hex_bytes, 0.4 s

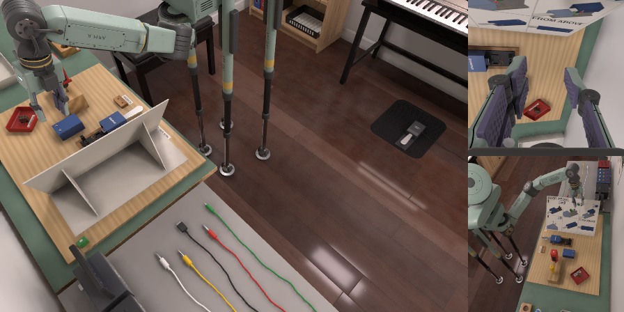R -467 603 565, -22 97 -7, -63 -19 -76, 41. Base. Camera 941, 0 82 57, 100 1 0

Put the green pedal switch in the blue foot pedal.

800800800800800800A7B825B687FB
